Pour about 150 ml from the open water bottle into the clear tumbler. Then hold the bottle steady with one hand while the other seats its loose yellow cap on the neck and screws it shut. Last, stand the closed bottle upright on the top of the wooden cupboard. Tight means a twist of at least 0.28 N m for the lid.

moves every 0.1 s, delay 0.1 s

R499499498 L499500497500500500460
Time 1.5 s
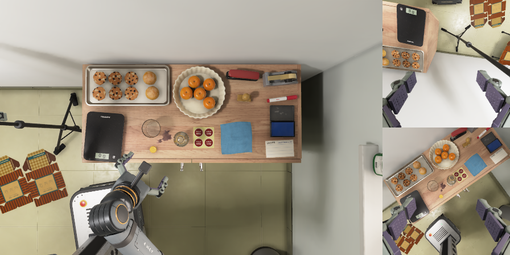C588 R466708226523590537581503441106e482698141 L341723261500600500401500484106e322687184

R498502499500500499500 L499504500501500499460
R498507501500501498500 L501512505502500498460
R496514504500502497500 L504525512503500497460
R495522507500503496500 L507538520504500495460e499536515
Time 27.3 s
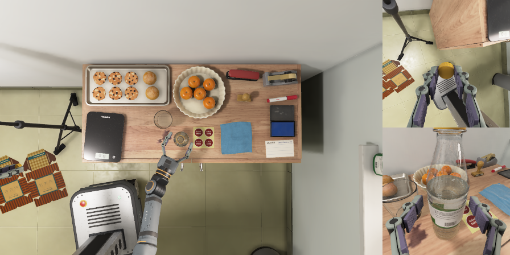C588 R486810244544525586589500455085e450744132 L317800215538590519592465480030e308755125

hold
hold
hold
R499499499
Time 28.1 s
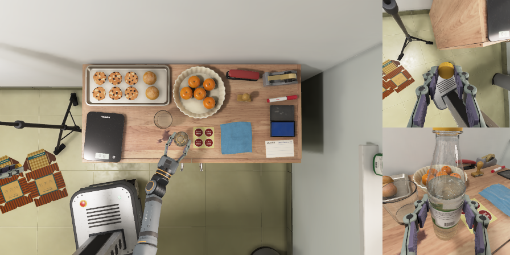C588 R486809244544525586589500455057e451744132 L317800215538590519592465480030e308755125

R502471503497501495500
R504469506495502490500
R505475509492504485500
R507484512490505482500
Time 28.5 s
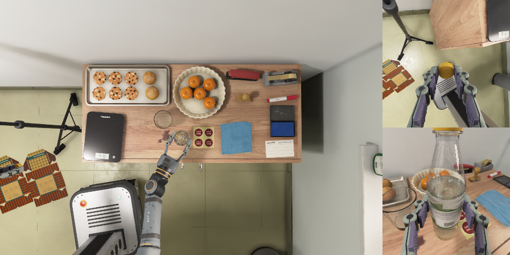C588 R487802245547526584588493453057e455741130 L317800215538590519592465480030e308755125

R508491512489505480500
R509496510489504479500
R509499505489503479500
R509501500488502479500
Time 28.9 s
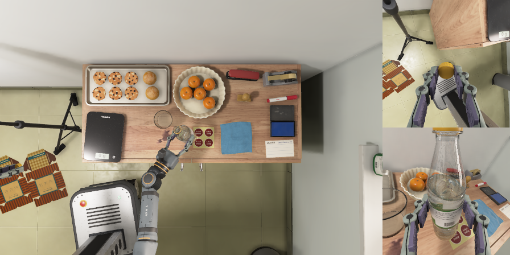C588 R490800250557525578581468451057e453743134 L317800215538590518592465480030e308755125

R509502496488501479500
R508504494487500479500
R507504493487500479500 L499500499
R506505494487500479500
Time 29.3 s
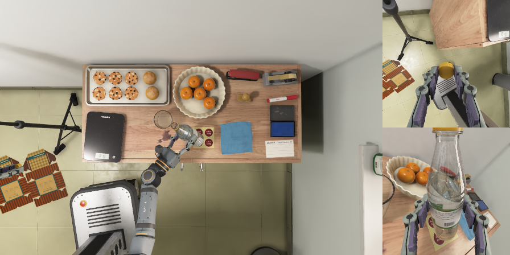C588 R494801249563522574570444456057e449745138 L317800215538590519592465480030e308755125

R505506494488500479500
R504506495488500479500 L499499499
R503507495487500479500
R502507497487500480500
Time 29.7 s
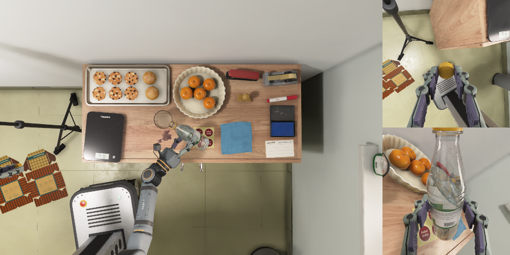C588 R496804248568517572555424466057e446747141 L317800215538590519592465480030e308755125

R501507497488500481500
R499506499489500482500
R499504498492500486500
R499502499494500490500
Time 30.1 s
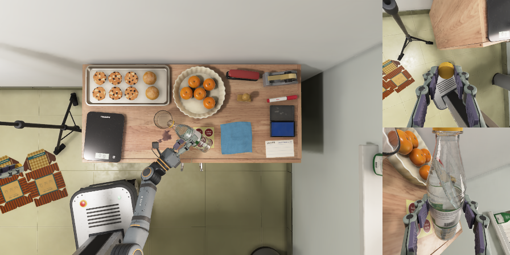C588 R496807247571512570537410477057e442748145 L317800215538590519592465480030e308755125

hold
R499499498498500497500
hold
hold
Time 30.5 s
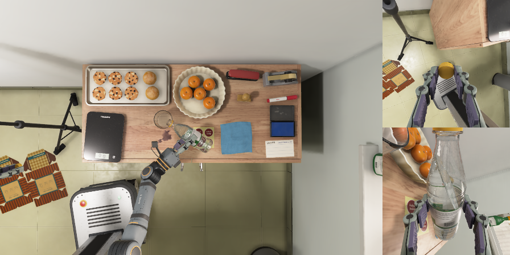C588 R496808247572510569531407481057e440749148 L317800215538590519592465480030e308755125

R499498499
hold
hold
hold
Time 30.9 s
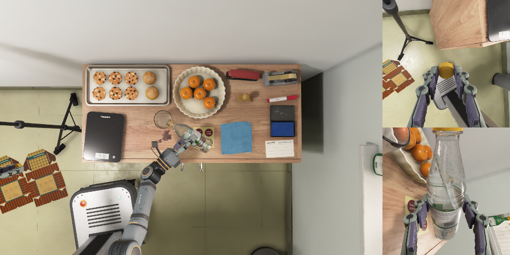C588 R496808247572510569531407482057e440749148 L317800215538590519592465480030e308755125

hold
hold
hold
hold
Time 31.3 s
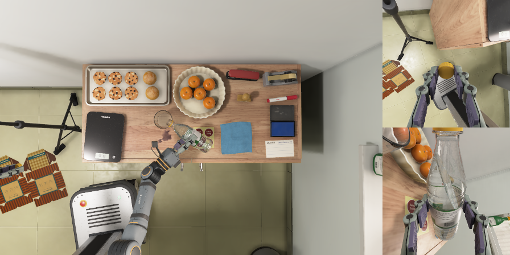C588 R496808247572510569531407482057e440749148 L317800215538590519592465480030e308755125

R498497498499500496500
R498497499497500492500
R497497499494500488500
R497496500492500486500
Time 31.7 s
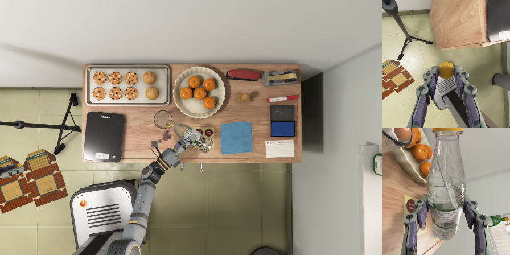C588 R496808247572508569527405483057e440749148 L317800215538590519592465480030e308755125

R498494499491500485500
R498492499492500486500
R499492498493500488500
R499493499495500491500
